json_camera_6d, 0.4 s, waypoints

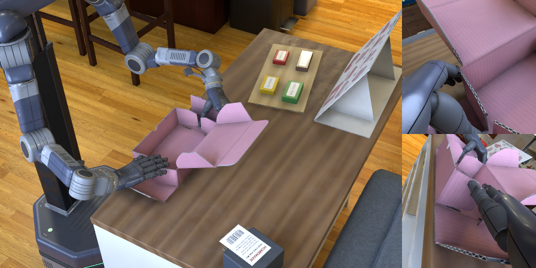R -185 156 1785, 33 50 80, 71 -69 14, 30, tips 56 104 74, 26 145 95, 4 153 102, -17 146 97, -40 123 85. L 36 -14 1925, -23 94 26, -60 -34 72, 96, tips 20 13 122, 21 -106 124, 4 -106 125, -12 -106 122, -28 -105 102. Base. Camera 1320, -4 -73 -68
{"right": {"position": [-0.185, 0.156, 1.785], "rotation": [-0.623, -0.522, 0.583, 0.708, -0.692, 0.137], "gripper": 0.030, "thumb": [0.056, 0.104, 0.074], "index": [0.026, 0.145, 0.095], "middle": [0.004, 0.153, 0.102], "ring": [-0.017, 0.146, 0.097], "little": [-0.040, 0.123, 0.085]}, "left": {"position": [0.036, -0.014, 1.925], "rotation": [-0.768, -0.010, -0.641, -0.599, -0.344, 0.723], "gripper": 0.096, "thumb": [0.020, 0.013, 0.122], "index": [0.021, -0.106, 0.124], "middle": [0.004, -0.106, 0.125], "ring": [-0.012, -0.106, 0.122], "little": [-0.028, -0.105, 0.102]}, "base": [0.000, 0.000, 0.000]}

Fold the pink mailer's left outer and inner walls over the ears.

{"right": {"position": [-0.184, 0.158, 1.790], "rotation": [-0.631, -0.539, 0.558, 0.714, -0.685, 0.145], "gripper": 0.028, "thumb": [0.057, 0.104, 0.074], "index": [0.028, 0.141, 0.099], "middle": [0.004, 0.152, 0.102], "ring": [-0.020, 0.143, 0.099], "little": [-0.039, 0.122, 0.085]}, "left": {"position": [0.032, -0.002, 1.934], "rotation": [-0.773, -0.015, -0.634, -0.596, -0.322, 0.735], "gripper": 0.088, "thumb": [0.009, 0.007, 0.123], "index": [0.021, -0.105, 0.124], "middle": [0.004, -0.106, 0.125], "ring": [-0.012, -0.107, 0.122], "little": [-0.028, -0.104, 0.103]}, "base": [0.000, 0.000, 0.000]}
